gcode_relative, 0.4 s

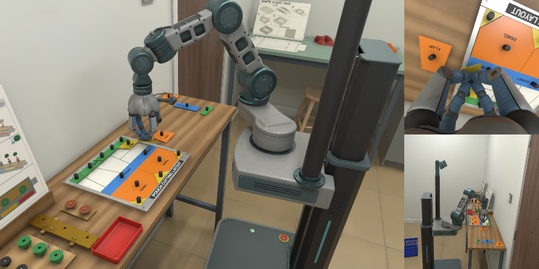R 484 99 64, -1 0 -100, 54 84 0, 6, tips 0 -13 156, 12 0 157, 0 12 157, -13 0 157. Base. Camera 66 929 634, 22 -82 -53, -96 -27 3

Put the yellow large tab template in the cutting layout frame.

G91 G1 X35.7 Y30.9 Z-0.6 A0.0 B-0.2 C37.7 S0.0
